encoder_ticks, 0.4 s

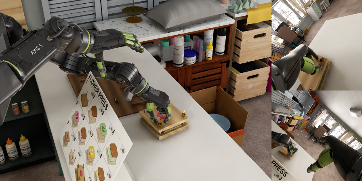R joints 139 58 -114 129 73 -44 56, 451 -119 417, 36 22 -91, 78 46 42, 96, tips 15 -12 123, 21 106 124, 4 107 125, -13 107 122, -28 105 102. L joints 48 17 -55 83 23 -67 35, 596 42 69, 9 0 -100, -96 27 -9, 11, tips 15 -29 124, 16 -65 125, 7 -44 73, -10 -39 63, -21 -40 58. Torso joints 451. Base. Camera 410 -984 870, 8 84 -54, 99 -12 -4
3628,2713,753,3518,2883,1552,2685,96,15,-12,123,21,106,124,4,107,125,-13,107,122,-28,105,102,2598,2238,1428,2989,2308,1291,2452,11,15,-29,124,16,-65,125,7,-44,73,-10,-39,63,-21,-40,58,451,0,0,2048

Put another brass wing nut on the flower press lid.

3628,2713,753,3518,2883,1552,2685,96,14,-12,123,21,106,124,4,106,125,-13,107,122,-29,105,102,2613,2243,1438,3015,2322,1257,2449,11,15,-28,124,16,-65,125,6,-44,74,-10,-40,66,-21,-39,59,451,0,0,2048
